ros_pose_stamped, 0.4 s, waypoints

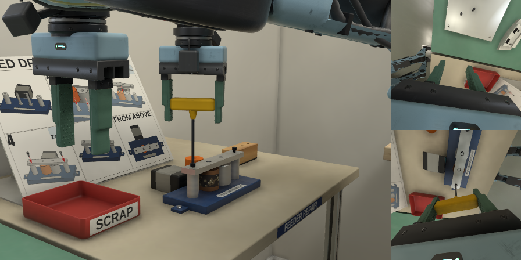R 481 88 167, 0 0 -100, -94 -35 0, 79. L 439 390 181, 1 0 -100, 100 -6 1, 50. Base. Camera 55 748 289, 53 -83 -19, -84 -54 0
right_pose: {position: {x: 0.4810, y: 0.0880, z: 0.1674}, orientation: {x: -0.821, y: 0.570, z: 0.001, w: 0.001}}
right_gripper: {position: 0.0793}
left_pose: {position: {x: 0.4385, y: 0.3904, z: 0.1811}, orientation: {x: 0.728, y: 0.685, z: 0.003, w: 0.005}}
left_gripper: {position: 0.0504}
base: {forward: 0.0000, left: 0.0000, turn_left: 0.000}

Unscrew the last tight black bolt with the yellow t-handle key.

right_pose: {position: {x: 0.4810, y: 0.0881, z: 0.1664}, orientation: {x: -0.987, y: 0.160, z: 0.000, w: 0.001}}
right_gripper: {position: 0.0693}
left_pose: {position: {x: 0.4388, y: 0.3903, z: 0.1811}, orientation: {x: 0.728, y: 0.685, z: 0.003, w: 0.004}}
